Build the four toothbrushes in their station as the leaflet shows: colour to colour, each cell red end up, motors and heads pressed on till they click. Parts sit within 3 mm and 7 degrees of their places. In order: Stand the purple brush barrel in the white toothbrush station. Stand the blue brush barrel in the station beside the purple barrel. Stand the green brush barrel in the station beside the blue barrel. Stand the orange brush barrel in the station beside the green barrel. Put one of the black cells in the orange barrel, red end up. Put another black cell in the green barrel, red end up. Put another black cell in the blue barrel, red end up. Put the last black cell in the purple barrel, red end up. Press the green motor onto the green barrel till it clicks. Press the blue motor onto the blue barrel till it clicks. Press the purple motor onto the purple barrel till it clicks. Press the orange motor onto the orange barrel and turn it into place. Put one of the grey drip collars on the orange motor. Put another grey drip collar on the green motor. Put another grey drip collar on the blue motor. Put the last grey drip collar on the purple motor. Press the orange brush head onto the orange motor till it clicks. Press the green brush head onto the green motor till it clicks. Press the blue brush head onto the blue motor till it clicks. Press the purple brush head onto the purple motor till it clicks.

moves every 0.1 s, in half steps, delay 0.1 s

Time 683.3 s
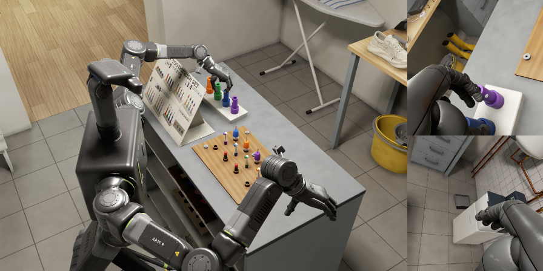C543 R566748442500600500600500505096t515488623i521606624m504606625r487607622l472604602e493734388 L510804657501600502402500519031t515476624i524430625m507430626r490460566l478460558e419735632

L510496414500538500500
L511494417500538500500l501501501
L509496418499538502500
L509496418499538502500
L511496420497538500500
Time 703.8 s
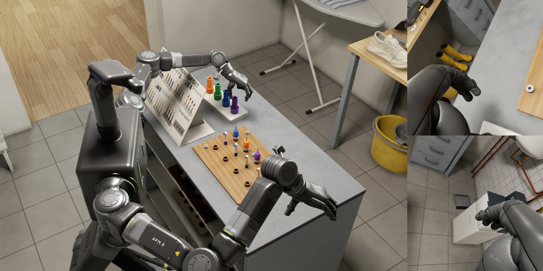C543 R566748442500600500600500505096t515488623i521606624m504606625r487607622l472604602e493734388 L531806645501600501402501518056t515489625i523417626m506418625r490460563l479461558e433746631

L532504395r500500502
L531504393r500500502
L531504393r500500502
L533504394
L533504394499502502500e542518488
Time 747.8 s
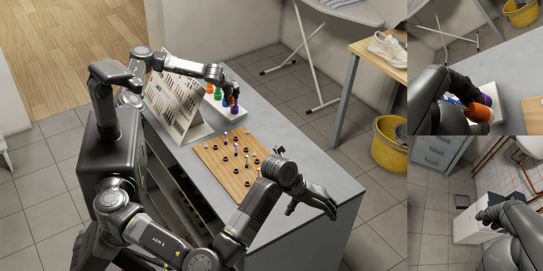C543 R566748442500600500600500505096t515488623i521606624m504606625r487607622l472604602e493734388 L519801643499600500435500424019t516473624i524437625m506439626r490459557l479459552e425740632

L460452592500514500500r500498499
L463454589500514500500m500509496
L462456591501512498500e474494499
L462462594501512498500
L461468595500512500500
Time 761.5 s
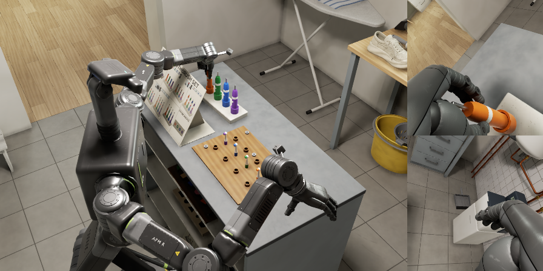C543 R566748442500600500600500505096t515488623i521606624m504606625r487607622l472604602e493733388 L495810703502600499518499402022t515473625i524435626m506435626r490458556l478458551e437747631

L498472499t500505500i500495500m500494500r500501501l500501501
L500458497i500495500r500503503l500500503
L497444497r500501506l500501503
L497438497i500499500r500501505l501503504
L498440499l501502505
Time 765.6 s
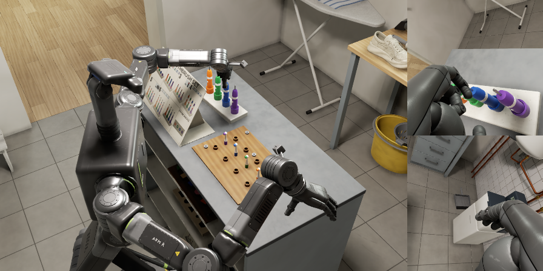C543 R566748442500600500600500505096t515488623i521606624m504606625r487607622l472604602e493733388 L517791653501600499473499404024t516480606i516426607m506456574r490460565l479461559e430741632

L542510399500536500500t501500501i500500501r500500501
L542514399500536500500m500500501e532508496
L543516397500536500500t500501500i500499500
L542522399500536500500
L539532402500536500500
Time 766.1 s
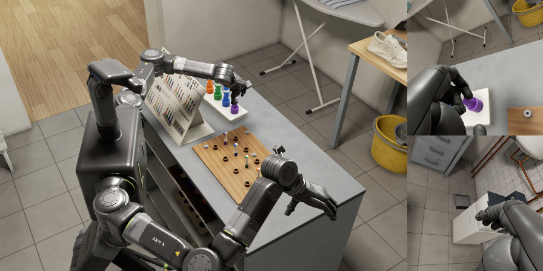C543 R566748442500600500600500505096t515488623i521606624m504606625r487607622l472604602e493733388 L529795627500600500443500418024t517480607i516426608m506456575r490460566l479461559e438744631

L538540406500536500500
L537548411500534500500
L533562418500532500500
L530574428500530497500
L524584439500528497500e531530482
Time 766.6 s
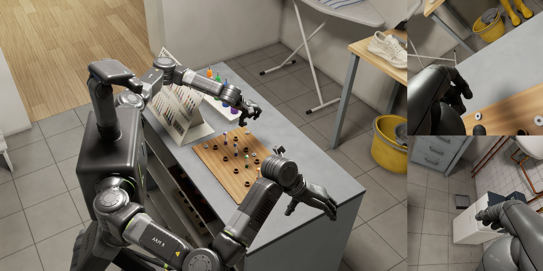C543 R566748442500600500600500505096t515488623i521606624m504606625r487607622l472604602e493733388 L540809604499600500421500439024t516480606i516426607m506456575r490460566l479461559e449752627

L518590452500524500500
L513588466500520500500
L505582478498516499500
L502564489500512497500
L500548494501508498500
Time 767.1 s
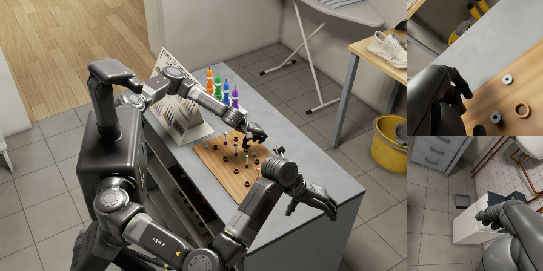C543 R566748442500600500600500505096t515488623i521606624m504606625r487607622l472604602e493733388 L544832594499600500410499456024t516480606i516426607m506456575r490460566l479461559e455761622

L500538497
L498530499500502500500
L498516499
hold
L498498499
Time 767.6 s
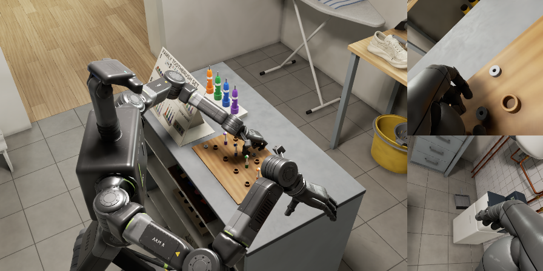C543 R566748442500600500600500505096t515488623i521606624m504606625r487607622l472604602e493733388 L544840593500600500409500459024t516480606i516426607m506456575r490460566l479461559e456765620

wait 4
L499496502
hold
hold
L498498499
hold
L498504499t501496500i501505500
L498518499
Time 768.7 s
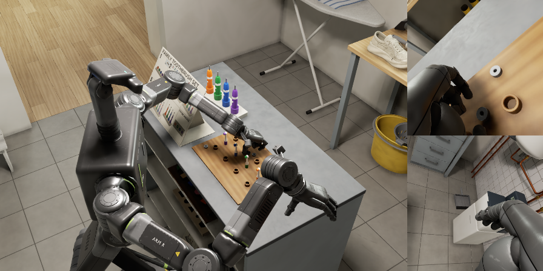C543 R566748442500600500600500505096t515488623i521606624m504606625r487607622l472604602e493733388 L544840594500600500409500459024t516480606i516426607m506456575r490460566l479461559e456765620

L497524497i500505500
L497520497t500498500i500505500
L498512499t500497500i500505500
hold
Lt500497500i500504501
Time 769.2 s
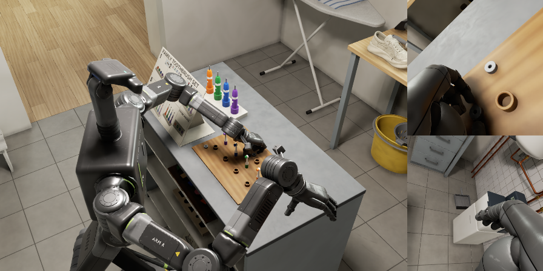C543 R566748442500600500600500505096t515488623i521606624m504606625r487607622l472604602e493733388 L544844593500600500409500459014t517475606i518435607m506456575r490460566l479461559e457767619

Lt501497500i500504501
Lt501497500i500504501
Lt501496501i501504501
Lt500496501i500504501
Li500504501
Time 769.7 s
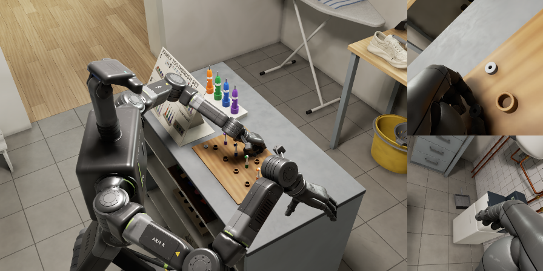C543 R566748442500600500600500505096t515488623i521606624m504606625r487607622l472604602e493733388 L545844594500600500409500459008t517471607i518439607m506456575r490460566l479461559e457767619

L494502498t500500499i500501500
L496496499t501498499i501502499m500500498r500500498l500500499
L496486499t501497498i501503498m500500497r500500497l500500497
L497474500m500500497e498482509
L496460505t500499499i500503499m500500497r500500497
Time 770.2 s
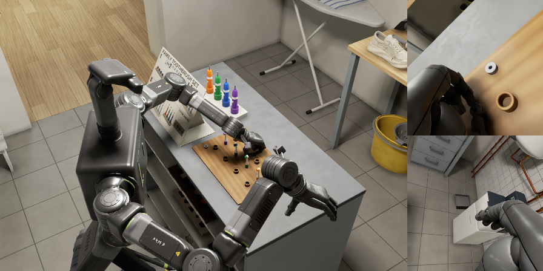C543 R566748442500600500600500505096t515488623i521606624m504606625r487607622l472604602e493733388 L544842593500600500409500459006t518469606i519440607m507456572r490460564l479461558e457767620

L494446508m500500497r500500497l500499498
L487432521500498500500m500500497r500499498
L482424537500496500500r500499498
L476420556500496500500
L470426566500496500500
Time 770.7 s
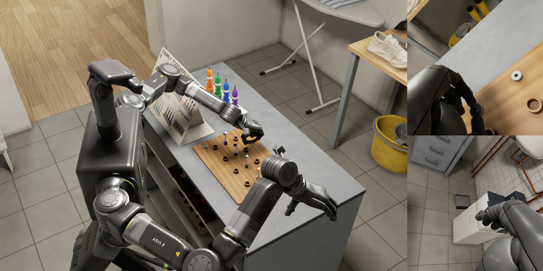C543 R566748442500600500600500505096t515488623i521606624m504606625r487607622l472604602e493733388 L541827600500600500410500457006t518469606i518440608m507456568r490459561l479460555e452759624

L465430578500496500500
L462438581500494500500
L461442582500494500500
L461446585500494500500
L460450587500494500500
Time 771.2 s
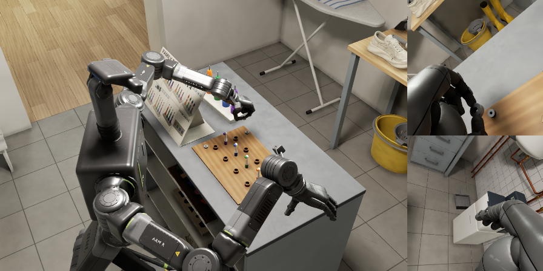C543 R566748442500600500600500505096t515488623i521606624m504606625r487607622l472604602e493733388 L531809623500600500412500452006t518469606i518440608m507456568r490459560l479460555e434745631

L459452591500492500500
L459454591500492500500
L457458590500494500500
L457458590500494500500
L459460588500492500500
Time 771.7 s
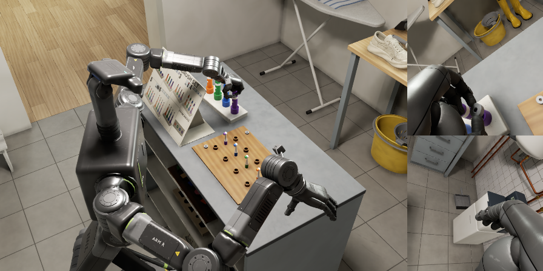C543 R566748443500600500600500505096t515488623i521606624m504606625r487607622l472604602e493733388 L521798648500600500415500447006t518469606i518440608m507456568r490459560l479460555e421737632

L459460591500492500500
L458460593502494501500
L458462593502494501500
L457466590500492500500
L458470593501492498500
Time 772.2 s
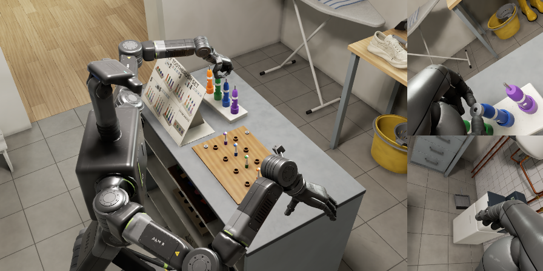C543 R566748442500600500600500505096t515488623i521606624m504606625r487607622l472604602e493733388 L510788673500600500419500441006t518469606i518440608m507456568r490459560l479460555e416734632

L456474594501494498500
L456482594500496500500t499499500i501504498
L458494593502496501500m500500499l500500499
L463510584503496500500t499498500i501505498m500500498r500499499
L470526566503496500500t500497499r500499498l500499498
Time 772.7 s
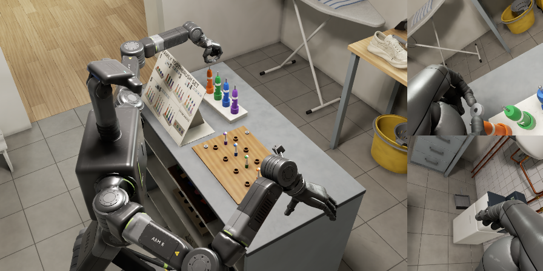C543 R566747442500600500600500505096t515488623i521606624m504606625r487607622l472604602e493733388 L500786696500600500421500438006t517469607i518440607m507456568r490459560l479460555e419736632

L478536544m500499498
L489536522502498501500m500499498r499499498
L495530509l500500499
L497526500t500499499i501504498
L496516499m500500501r500501501l501501501
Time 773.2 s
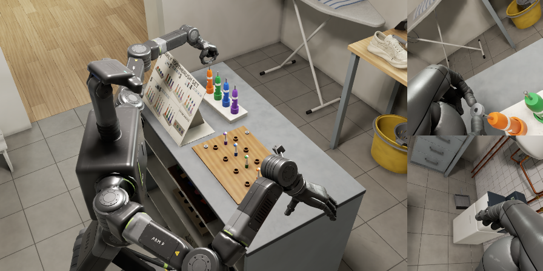C543 R566748442500600500600500505096t515488623i521606624m504606625r487607622l472604602e493733388 L496795705500600500423500437006t517468607i518440608m507455565r490458558l478459553e425739632

L498506499m500501502r500501502
L498498499
Lm500500502l500500501
hold
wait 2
L500496494
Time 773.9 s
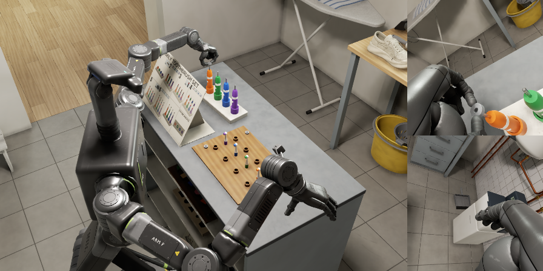C543 R566748442500600500600500505096t515488623i521606624m504606625r487607622l472604602e493733388 L496797705500600501423500437006t517469607i519440608m507456568r490458560l478460554e425740632

L500496494498500499500
hold
hold
L497500500
L495502503
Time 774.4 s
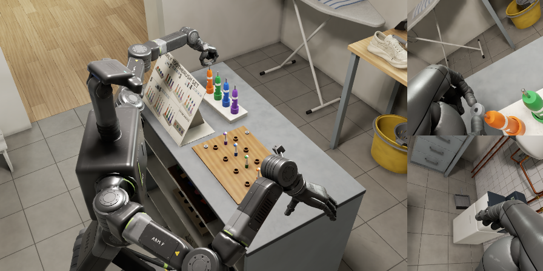C543 R566748442500600500600500505096t515488623i521606624m504606625r487607622l472604602e493733388 L496796704500600500423500437006t517469607i519440608m507456568r490458560l478460554e425740632

hold
hold
hold
L498496499
L498498499
L498508499
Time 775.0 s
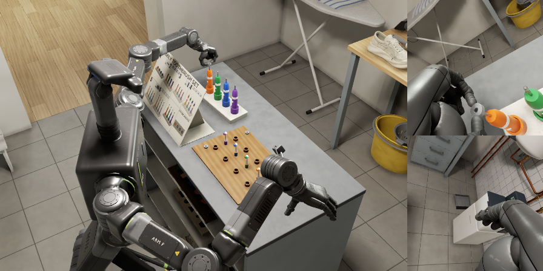C543 R566748442500600500600500505096t515488623i521606624m504606625r487607622l472604602e493733388 L495797705500600500423500437006t517469607i519440608m507456568r490458560l478460554e426740632

L498518499
L498522499
L500524497
L498522496
L498516496
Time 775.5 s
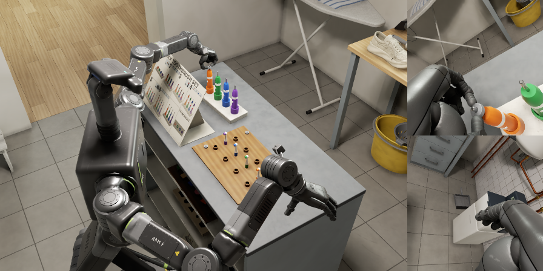C543 R566748442500600500600500505096t515488623i521606624m504606625r487607622l472604602e493733388 L495803705500600500423500437006t517469607i519440608m507456568r490458560l478460554e427741632

L498512499
L500508497
L498504496
hold
L498500499
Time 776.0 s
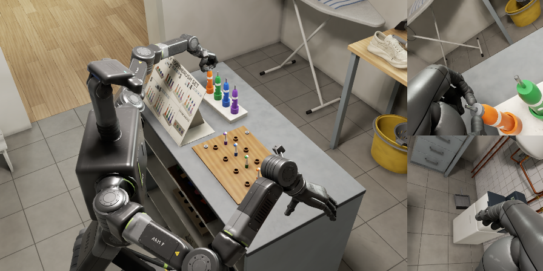C543 R566748442500600500600500505096t515488623i521606624m504606625r487607622l472604602e493733388 L495806705500600500423500437006t517469606i519440608m507456568r490458560l478460554e427742632

hold
Li500504498
Li500503499
L500498497i500501500
Lt500501500i501500500
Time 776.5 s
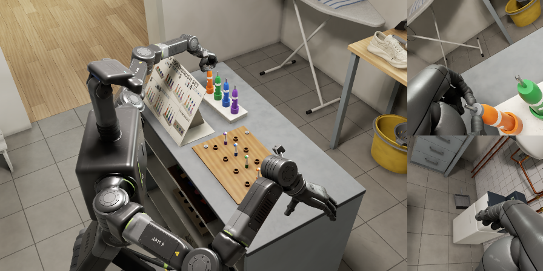C543 R566748442500600500600500505096t515488623i521606624m504606625r487607622l472604602e493733388 L495806705500600500423500437006t517468606i518440608m507456568r490458560l478460554e428742632

L500496497t500502500i500499500
Lt500503501i500498500
L498492496t500503501i500497500
L498486496t499506501i499493500m500500501r500500501l500500501
L497472497t499510501i498489500m500501504r500500502l500500502
L500456497i498490500m500501505r500500503
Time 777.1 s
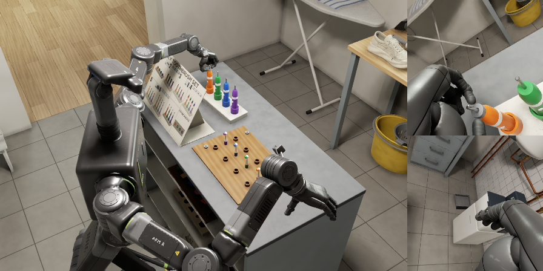C543 R566748442500600500600500505096t515488623i521606624m504606625r487607622l472604602e493733388 L495803705500600500423500437017t517476608i518432608m507456569r490459561l478460555e427741632

L503440490500496500500t500504499r500500503l500500502
L510432477500494500500m500500503
L523438451500488500500r500500502l500500502
L538454427500482500500
L547472411500476500500l501500501
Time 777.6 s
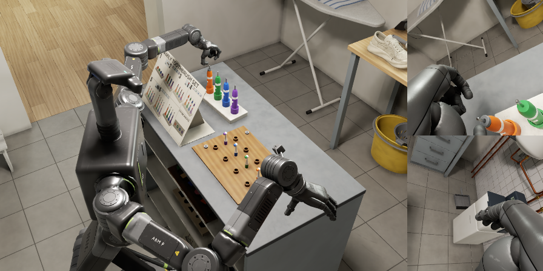C543 R566748442500600500600500505096t515488623i521606624m504606625r487607622l472604602e493733388 L499790698500600500427500432024t517480607i517426608m507457574r490459564l478460558e422737632

L551488407500474500500r500501501
L552500405500470500500l501501501
L552508405500468500500r500501501
L551510407498466499500
L551512407498466499500
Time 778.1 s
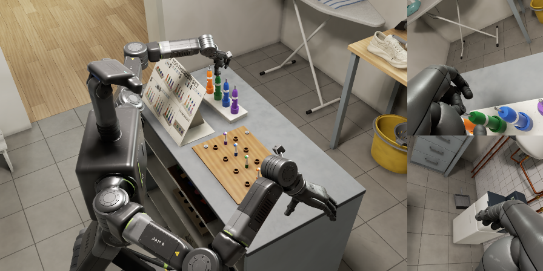C543 R566748442500600500600500505096t515488623i521606624m504606625r487607622l472604602e493733388 L514789672500600500450500413024t517480607i517426608m507457574r490460566l479461559e424738632

L551512407500464500500
L551516407500464500500
L548526410500464500500e578538485
L546536413499464502500e583538479
L543548419499464502500e583538474
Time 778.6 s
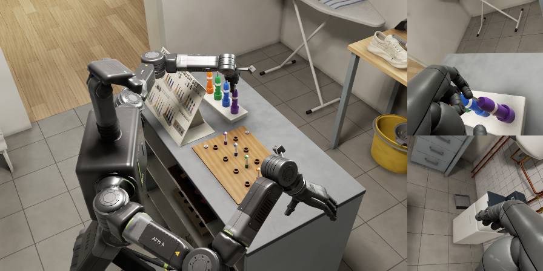C543 R566747442500600500600500505096t515488623i521606624m504606625r487607622l472604602e493733388 L526795650500600501477501403024t517480607i517426608m507457574r490460566l479461559e438746630

L538560425500466500500e580544468
L533570434500468500500
L527582444500468500500
L521590457500472500500
L516592466500474500500
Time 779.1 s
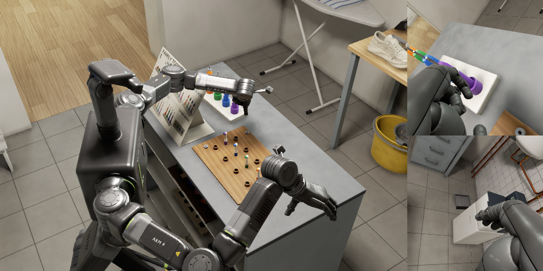C543 R566748442500600500600500505096t515488623i521606624m504606625r487607622l472604602e493733388 L536816632500600500510500401024t517480607i517426608m507457574r490460566l479461559e461761620

L510586477500478500500
L505576485500484500500
L501560493501490498500
L501546496501492498500
L498534499e512510486
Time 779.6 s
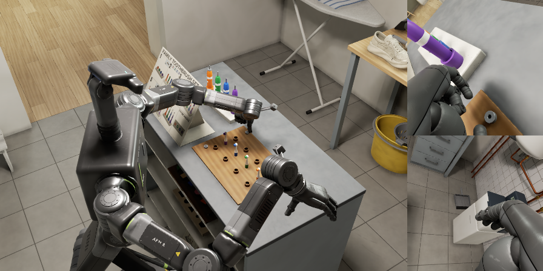C543 R566748442500600500600500505096t515488623i521606624m504606625r487607622l472604602e493733388 L538835629500600500524500403024t517480607i517426608m507457574r490460566l479461559e467770612

L498528499
L498514499
hold
hold
hold
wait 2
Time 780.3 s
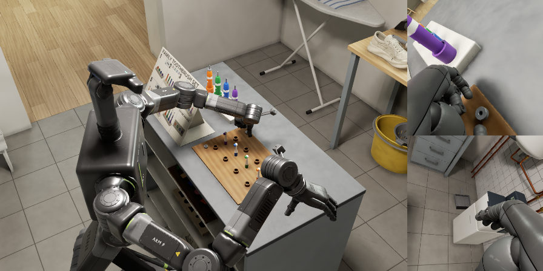C543 R566748442500600500600500505096t515488623i521606624m504606625r487607622l472604602e493733388 L538840629500600500525500403024t517480607i517426608m507457574r490460566l479461559e468771611

L499496502
hold
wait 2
L496512499t500494500i500505500
L496524499
L496524499i500505500
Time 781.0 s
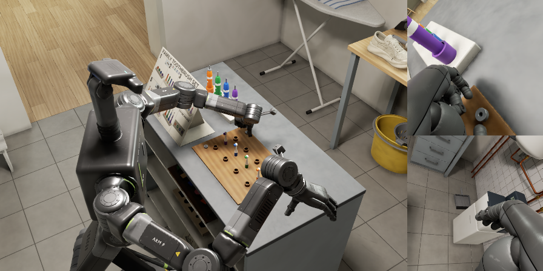C543 R566748442500600500600500505096t515488623i521606624m504606625r487607622l472604602e493733388 L538840629500600500525500403023t517479607i516427608m507457574r490460566l479461559e468771611

L498516499i501505500
L497508497i500505500
Lt501499500i501505500
L497504497t501498500i501505500
Lt500497500i500505500
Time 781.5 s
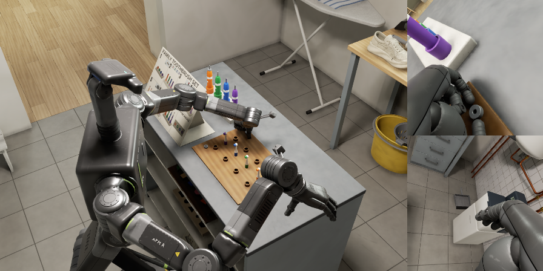C543 R566748442500600500600500505096t515488623i521606624m504606625r487607622l472604602e493733388 L538844629500600501525501403012t517474606i518436607m507457574r490460566l479461559e468773609

Lt500496500
Lt500496500i500504501
Lt500496501i500504501
Lt500498500i500500501
L498496496i500501499m500500499
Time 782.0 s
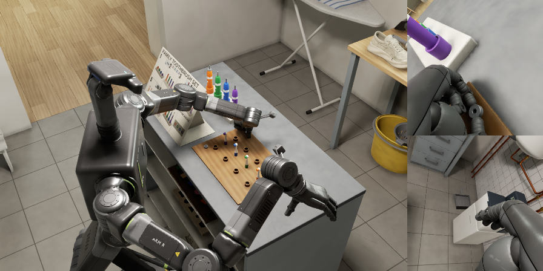C543 R566748442500600500600500505096t515488623i521606624m504606625r487607622l472604602e493733388 L538844629500600501525501403006t517470607i518440608m507457574r490460566l479461559e468773609

L498488496t501498498i501503498m500500497r500500497l500500497
L498476499l501500497
L497466500t501497499i501505499m500500497r500500497
L497450500500504500500t500497499m500500497r500500497l501499498
L496434502500508500500m500500497l500500498
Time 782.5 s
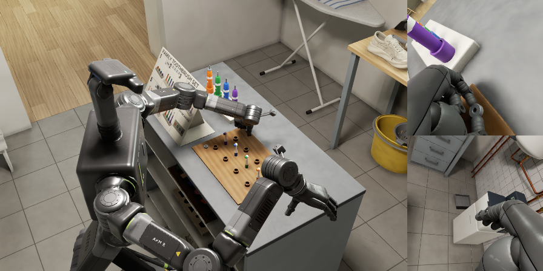C543 R566748442500600500600500505096t515488623i521606624m504606625r487607622l472604602e493733388 L538839629500600501524500403005t518469606i519440608m507457571r490460563l479461556e467770612

L495416506500514500500m500500497r500500497l500500498
L492404512500518500500m500500497r500499497l500500498e474452536
L486396522499524502500
L481394531499528502500i500505497m500499498l500499498
L474402543500530500500
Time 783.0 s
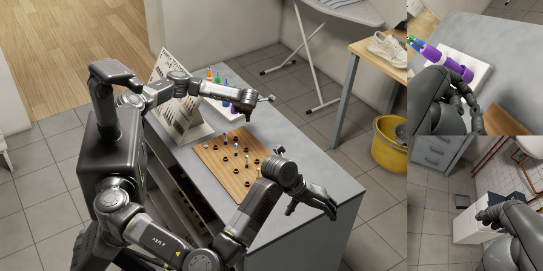C543 R566748442500600500600500505096t515488623i521606624m504606625r487607622l472604602e493733388 L536818632500600501511501401005t518468606i518440608m507456566r490459559l479460553e461761619

L469410555500532500500m500499498r500499499l500499499
L461426567500532500500
L456438579498534499500
L452454587498534499500
L448468592500534500500
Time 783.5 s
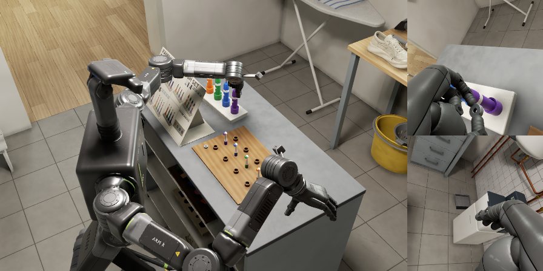C543 R566748442500600500600500505096t515488623i521606624m504606625r487607622l472604602e493733388 L528797648500600500481500402005t518468606i518440608m507455564r490458558l478459552e443749629

L446476594500534500500
L449480593500532500500
L449482593501528498500
L448484592501526498500
L454492582501520498500
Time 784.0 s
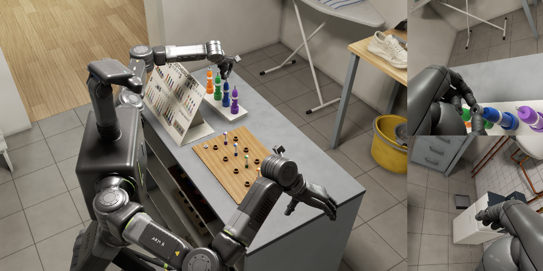C543 R566748442500600500600500505096t515488623i521606624m504606625r487607622l472604602e493733388 L515791673500600500453500412005t518468606i518440608m507455564r490458558l478459552e426740632

L461502567500516500500
L473512548500510500500
L482518530501506498500
L491524513
L493522505
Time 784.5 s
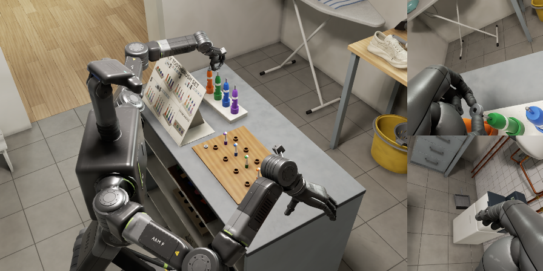C543 R566748443500600500600500505096t515488623i521606624m504606625r487607622l472604602e493733388 L506793690500600500442500418005t518468606i518440608m507455564r490458558l478459552e422737632

L497512497502500501500
Lt499498499i501505497
hold
L498496499
hold
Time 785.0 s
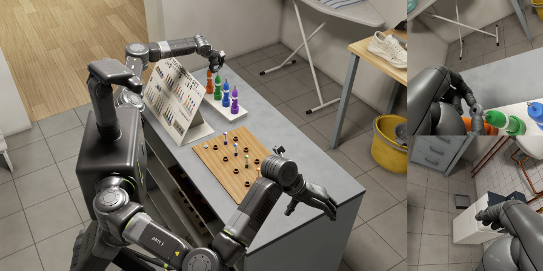C543 R566748442500600500600500505096t515488623i521606624m504606625r487607622l472604602e493733388 L505797691500600500442500419005t518468607i518440608m507455564r490458558l478459552e423738632

L498500499
L498504499
L498512499
L498518499
L498522499
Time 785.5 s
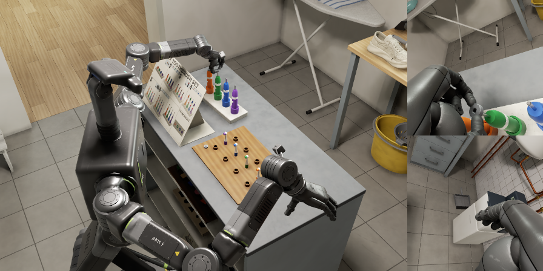C543 R566748442500600500600500505096t515488623i521606624m504606625r487607622l472604602e493733388 L505798691500600500442500419005t518468607i518440608m507455564r490458558l478459552e423738632

L498524499
L497522497
L498516499
L498512499
L500510497
